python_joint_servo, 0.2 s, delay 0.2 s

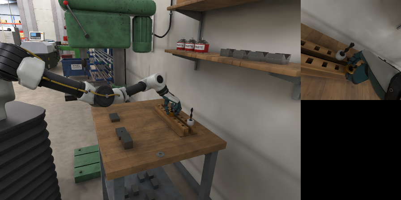R joints 51 27 44 -9 -70 45, 589 -580 73, 0 0 -100, 48 -88 0, 27, tips 15 26 124, 24 68 125, 6 68 125, -10 43 56, -22 42 51. Torso joints 388. Camera -329 -813 489, 87 35 -34, 38 -92 3
arm.servo_j([0.895, 0.471, 0.766, -0.150, -1.215, 0.784])
arm.gripper.move(0.027)
arm.move_thumb(0.015, 0.026, 0.124)
arm.move_index(0.024, 0.068, 0.125)
arm.move_middle(0.006, 0.068, 0.125)
arm.move_ring(-0.010, 0.043, 0.056)
arm.move_little(-0.022, 0.042, 0.051)
torso.move(0.388)

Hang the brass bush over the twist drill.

arm.servo_j([0.896, 0.471, 0.763, -0.150, -1.214, 0.784])
arm.gripper.move(0.037)
arm.move_thumb(0.015, 0.020, 0.124)
arm.move_index(0.024, 0.073, 0.125)
arm.move_middle(0.006, 0.074, 0.125)
arm.move_ring(-0.011, 0.043, 0.056)
